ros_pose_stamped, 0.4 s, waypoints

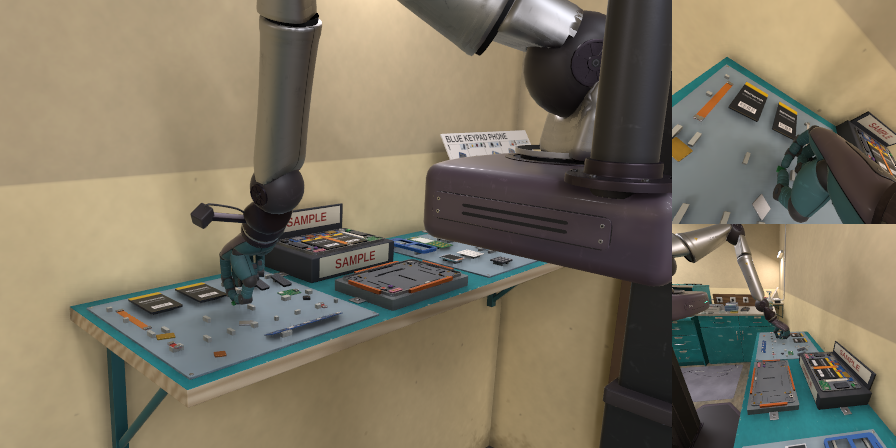R 522 143 17, 0 0 -100, 98 -21 -1, 0, tips 18 36 106, 19 55 108, 7 44 65, -10 41 58, -22 41 52. Base. Camera -255 677 355, 70 -68 -21, -69 -72 3
pose: {position: {x: 0.5218, y: 0.1434, z: 0.0174}, orientation: {x: -0.779, y: -0.627, z: 0.001, w: 0.003}}
gripper: {position: 0.0000}
thumb: {thumb_x: 0.0177, thumb_y: 0.0362, thumb_z: 0.1065}
index: {index_x: 0.0187, index_y: 0.0549, index_z: 0.1082}
middle: {middle_x: 0.0066, middle_y: 0.0441, middle_z: 0.0649}
ring: {ring_x: -0.0102, ring_y: 0.0413, ring_z: 0.0577}
little: {little_x: -0.0215, little_y: 0.0410, little_z: 0.0524}
base: {forward: 0.0000, left: 0.0000, turn_left: 0.000}

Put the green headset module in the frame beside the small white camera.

pose: {position: {x: 0.5119, y: 0.0082, z: 0.0313}, orientation: {x: -0.766, y: -0.643, z: 0.003, w: 0.001}}
gripper: {position: 0.0003}
thumb: {thumb_x: 0.0180, thumb_y: 0.0400, thumb_z: 0.1048}
index: {index_x: 0.0194, index_y: 0.0509, index_z: 0.1060}
middle: {middle_x: 0.0066, middle_y: 0.0441, middle_z: 0.0648}
ring: {ring_x: -0.0097, ring_y: 0.0409, ring_z: 0.0581}
little: {little_x: -0.0212, little_y: 0.0410, little_z: 0.0523}
base: {forward: 0.0000, left: 0.0001, turn_left: 0.000}
